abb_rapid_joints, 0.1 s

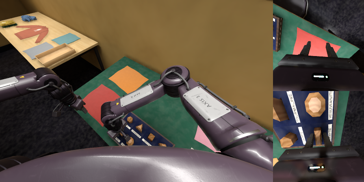R joints 79 -13 -117 92 -66 -11 144, 272 109 844, 0 0 -100, -78 63 0, 32. L joints 107 75 -126 116 -71 -4 112, 379 350 943, 0 0 -100, 30 95 0, 53. Torso joints 805. Base. Head 0 54. Camera 128 4 1506, 58 0 -82, 0 -100 0
T_ROB_R: MoveAbsJ [79.4,-13.0,-116.6,91.8,-66.3,-11.1,143.7], vmax, fine, tool0;
T_ROB_R: g_MoveTo 31.9;
T_ROB_L: MoveAbsJ [107.5,74.9,-126.0,116.1,-71.1,-4.4,111.8], vmax, fine, tool0;
T_ROB_L: g_MoveTo 52.6;
Set_torso [805.2];
Set_base [0.0,0.0,0.0];
Set_head [0.1,54.5];

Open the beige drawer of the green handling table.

T_ROB_R: MoveAbsJ [80.2,-12.6,-115.5,92.8,-67.2,-10.7,144.2], vmax, fine, tool0;
Set_base [0.1,0.2,0.0];
Set_head [-0.1,54.5];
